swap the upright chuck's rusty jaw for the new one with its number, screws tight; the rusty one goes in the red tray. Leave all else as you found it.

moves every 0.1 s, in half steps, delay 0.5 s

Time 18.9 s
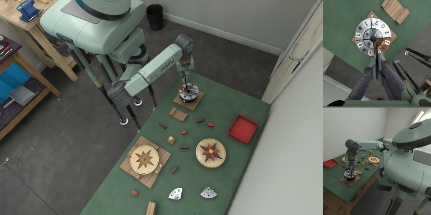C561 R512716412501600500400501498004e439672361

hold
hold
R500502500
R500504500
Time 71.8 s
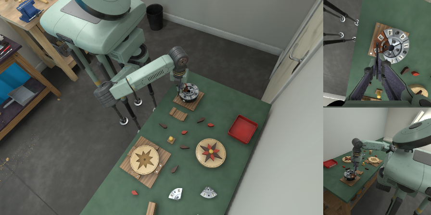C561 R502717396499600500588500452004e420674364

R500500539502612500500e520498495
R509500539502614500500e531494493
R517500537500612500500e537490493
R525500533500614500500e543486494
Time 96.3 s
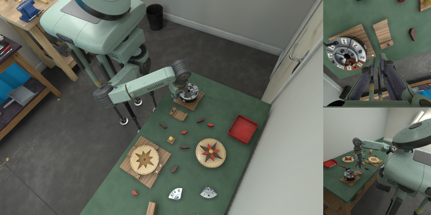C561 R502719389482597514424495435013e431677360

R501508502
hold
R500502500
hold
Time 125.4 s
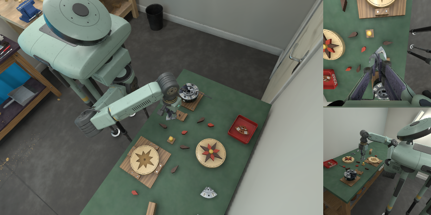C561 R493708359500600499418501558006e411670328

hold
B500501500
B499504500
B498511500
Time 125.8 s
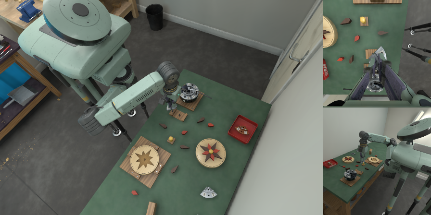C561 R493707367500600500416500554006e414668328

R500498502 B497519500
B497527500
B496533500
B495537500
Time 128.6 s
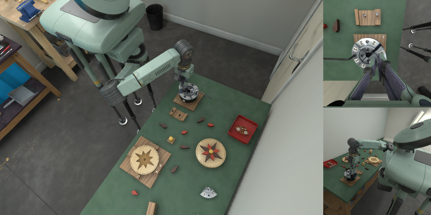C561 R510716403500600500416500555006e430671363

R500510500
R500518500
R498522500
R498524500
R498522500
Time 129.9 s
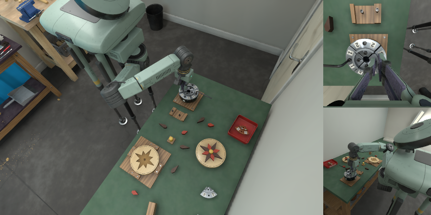C561 R510724403500600500416500555006e430673362

R500506500
R500508500
R500506500
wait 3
R498504500
R500504502
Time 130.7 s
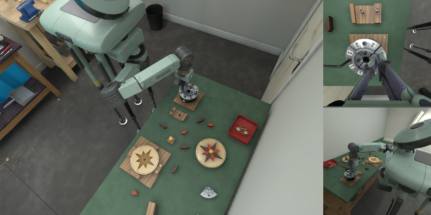C561 R510724403500600500416500555006e430673362

R500506502
R501506502
R502504500
R502504499
R502506499
R500506498
R499506496
hold
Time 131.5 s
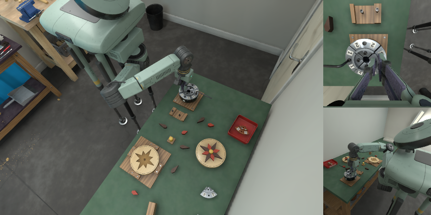C561 R510724403500600500416500555006e430673362

R497504497
R496504499
R498504500
R498506500
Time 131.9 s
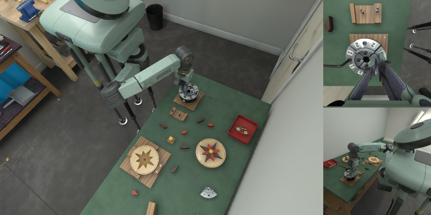C561 R510724403500600500416500555006e430673362

R500506500
R500508500500500502500
hold
R498506500
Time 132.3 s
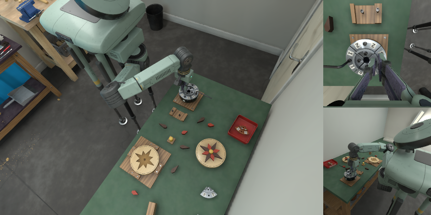C561 R510724403501600500416501554006e429674362

hold
hold
hold
R502504499
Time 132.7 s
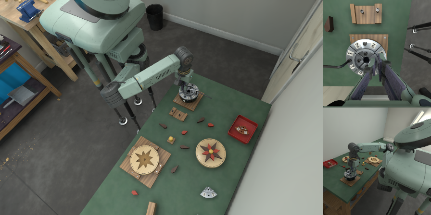C561 R510724403500600500416500554006e430673362

R500504498
R496506499
hold
R494506500
R491506502
hold
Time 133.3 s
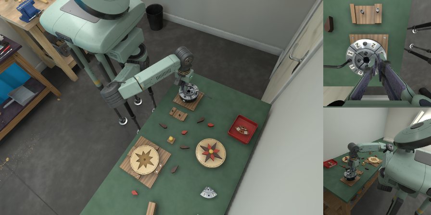C561 R510724403500600500416500554006e430673362

R495504503
R498502501
R500504500
R500504500500498502500
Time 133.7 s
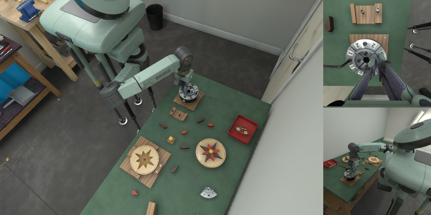C561 R510724403501600500416501554006e429673362

R498506500
hold
R500506500
hold
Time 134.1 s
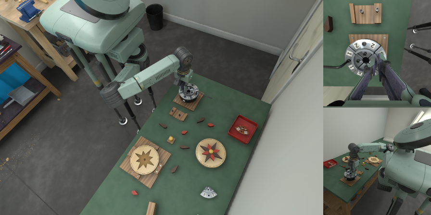C561 R510725403500600500416500554006e429673362

hold
R500506500502500500500
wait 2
R500506498
R498504500
R498504501
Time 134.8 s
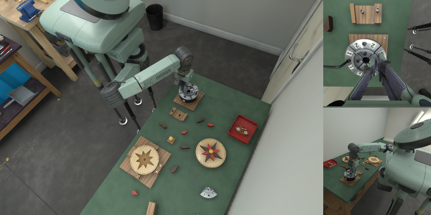C561 R510725403500600500416500554006e430673362

R500506502
hold
R501506504
R501504504
R501504502
R502504500
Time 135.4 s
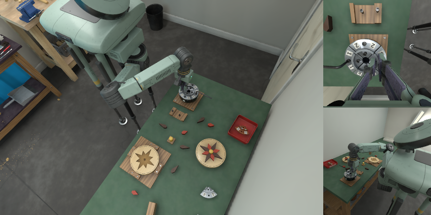C561 R510725403500600500416500554006e429673362

R502506499
hold
R501504496
hold
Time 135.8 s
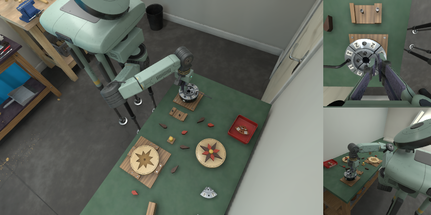C561 R510725403500600500416500554006e430673362

R499506496
R497506495
R497504497
R495506497
R494506499
R492506500
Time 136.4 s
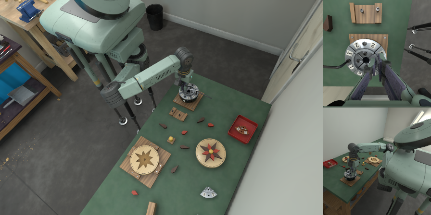C561 R510725403500600501416500554006e430673362

hold
R493504502
hold
R495506503
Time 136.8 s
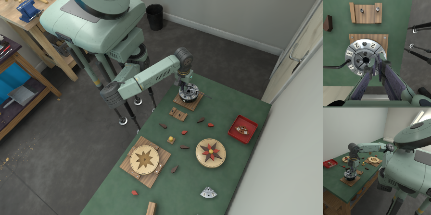C561 R510725403501600501416500554006e429674362

R497506503
R501506502500498502500
R503506503
R504506501
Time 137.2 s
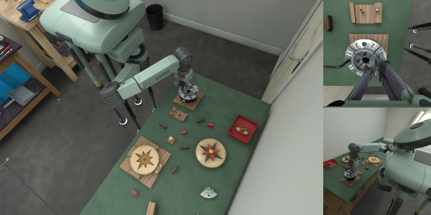C561 R510725403501600501416501554006e429674362

R504504499
hold
hold
R502506500
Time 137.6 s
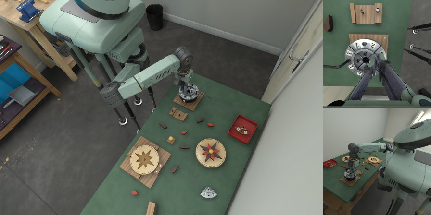C561 R510725403500600500415500553006e430673362

R506506501
hold
R508504502
R510504502
hold
R502500500500500500500
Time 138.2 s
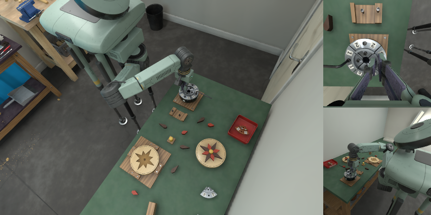C561 R510725403500600500415500553006e430673362

hold
hold
R502500500
hold
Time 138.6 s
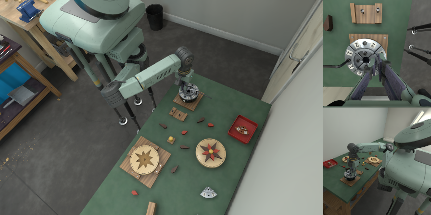C561 R510725403499600500415499553006e431672362

R502502500500500498511
hold
hold
hold
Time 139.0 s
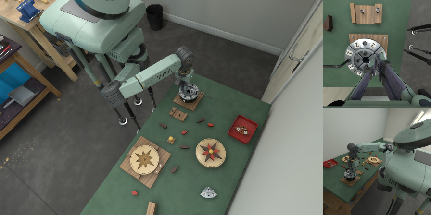C561 R510725403499600500415499553006e431672363

hold
hold
R500498500
R500494500
R500488500
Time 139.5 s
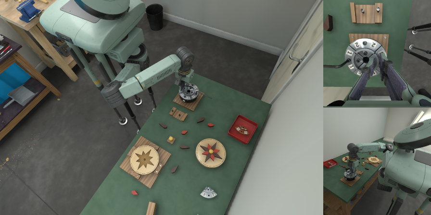C561 R510725403499600500415500553017e430673362

R500480500
R500474500
R500476500
R497482495500494500497
R486492482500480500497
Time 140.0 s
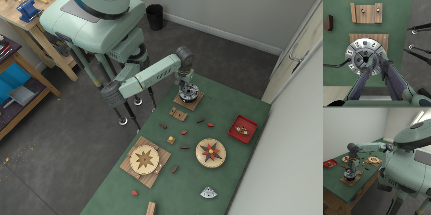C561 R510724403500600500415500553017e430672363

R472498462500460500497
R454500437500430500500e457580475
R440502417500408500500e449606473
R437506412500404500500
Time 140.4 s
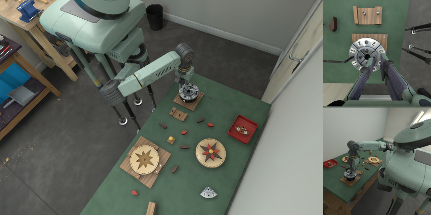C561 R510719403500600500415500552017e430671364

R442512419500410500500e434568502
R454534437500428500500e430532517
R469554457498452500500e436504525
R483566477498472501500e448486526
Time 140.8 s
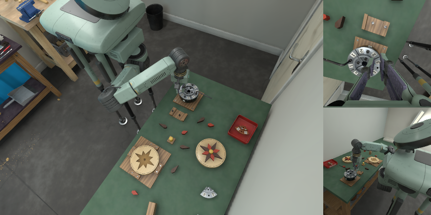C561 R502719391500600500400500509014e422686359

R494562492e463468526
R500544500e477468519
R500526500e486476513
R500510500e492490506
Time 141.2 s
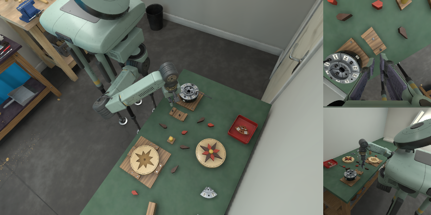C561 R492725377501600501409501458014e408696361

R500504500
hold
hold
R500504500
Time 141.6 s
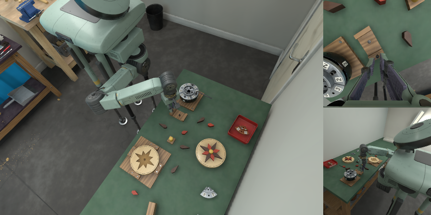C561 R491735376500600500411500454014e403690365

R500510500
R500512500
R500512500
hold
hold
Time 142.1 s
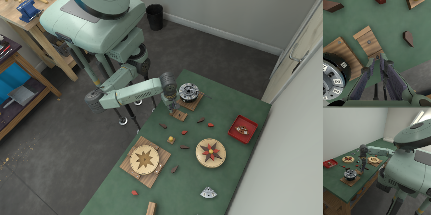C561 R491736376500600500411500454014e403690365

hold
R500500500500502500494
hold
R500500500500500500500
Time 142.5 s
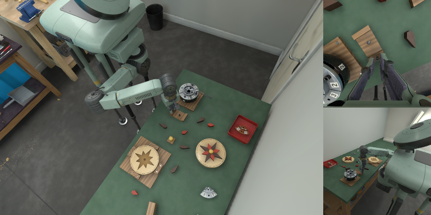C561 R491738376500600500411500454014e402691365

hold
hold
hold
R500496500
R500492500
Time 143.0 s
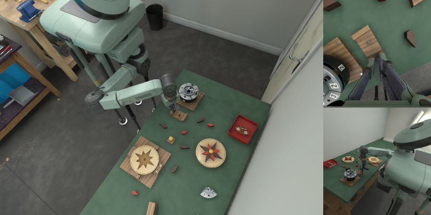C561 R491738376500600500411500455009e402691365

R500474500
R500452500
R501430502
R504416507
R512424526
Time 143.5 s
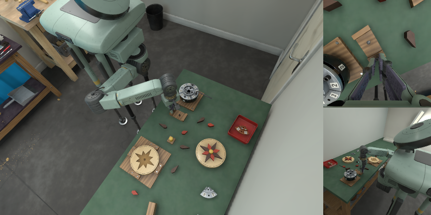C561 R491737376500600500411500455009e402690365

R523448549
R536474571
R545492585
R548502590e566466490
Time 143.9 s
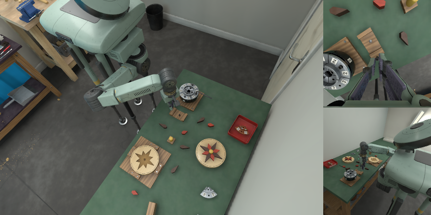C561 R491724377500600500411500455009e404684367

R546508590e580490477
R537510573e572502477
R525516549
R512518526
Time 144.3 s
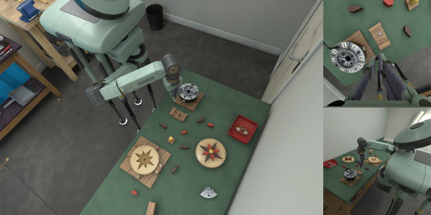C561 R498717390500600500411500455009e413674367

R504514509
R500508500
R500504500
hold
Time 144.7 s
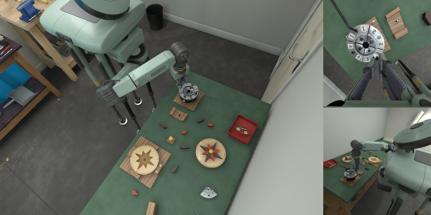C561 R506719405500600500411500455009e427672364

hold
hold
R500502500
R500506500
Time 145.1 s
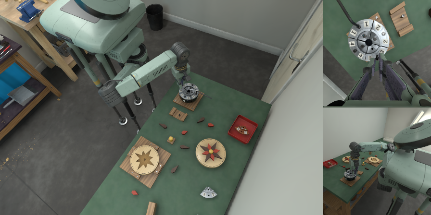C561 R506721406500600500411500455009e427672363

R500508500
R500508500
R500508500e503508495
R500508500e507518489
R500506500e510524486
R500506500e512524486
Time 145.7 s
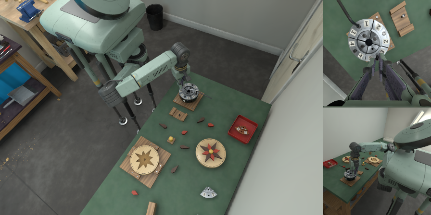C561 R506722406500600500411500455009e427672363

R500504500e509518490
hold
hold
R500500500
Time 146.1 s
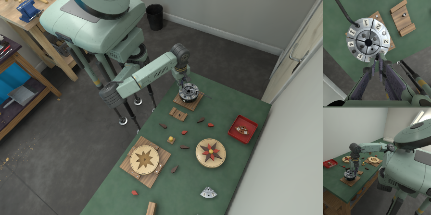C561 R506723406500600500411500455009e429676361

hold
hold
hold
hold
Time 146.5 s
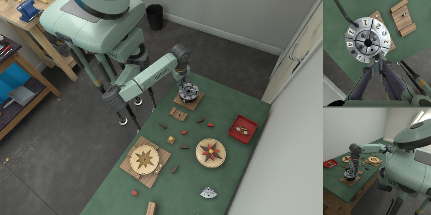C561 R506724406500600500411500455009e430678360

hold
R500500500500500500505
hold
hold
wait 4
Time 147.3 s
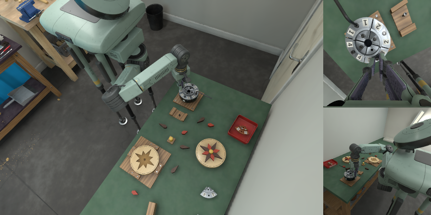C561 R506724406500600500411500455014e430678360

R500496500
R500490500
R500480500
R500472500
R500472500
R500478498500498500500
R498488483503494505500
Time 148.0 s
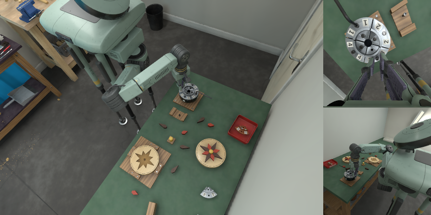C561 R506723406500600500411500455014e430678360

R495494464508488510500
R492500432516478516500
R489502404523470522500e496526491
R487502387529464526500e496500501
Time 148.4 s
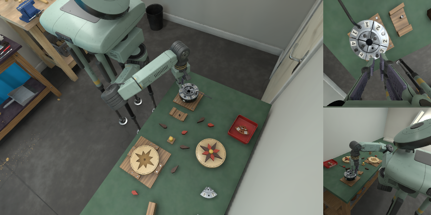C561 R506718406500600500411500454014e430676361

R486502383529464526500e507480506
R487512394528468521500e518490500
R491528413525474516500e523498498
R494554443516482512500e515502498
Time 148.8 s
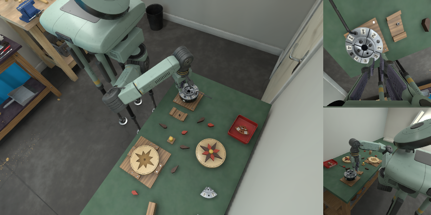C561 R505717393489599510419497442014e429681359

R497574470507490506500e506498500
R499576489e499506498
R499566498
R500544500
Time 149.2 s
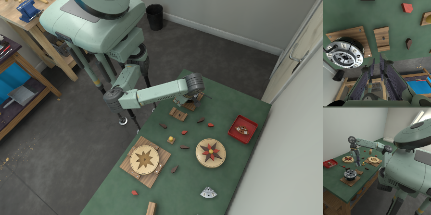C561 R502720372470592526434500425014e432680359

R500526500
hold
R500502500
hold
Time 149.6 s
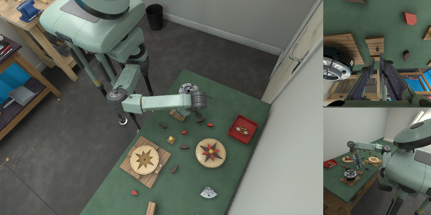C561 R502734368466590528438501422014e433682358

hold
R500504500
R500508500
R500512500
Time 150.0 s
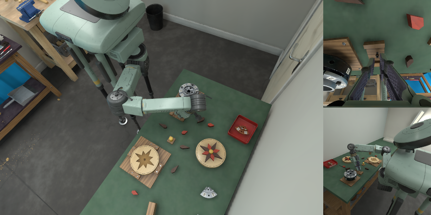C561 R502738368466590527438500422014e432683358

R500512500
hold
hold
R500500500500500500495
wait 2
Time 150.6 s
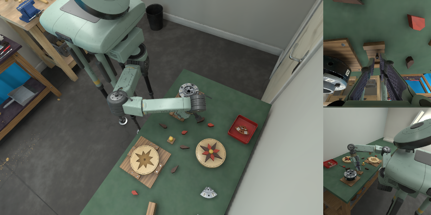C561 R502740368466590527438500422014e432684357

hold
hold
hold
R500498500
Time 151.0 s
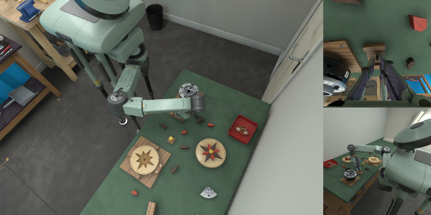C561 R502740368466590527438500422010e432684357

R500494500
R500488500
R500470500
R500448500
R500426500
R501414504
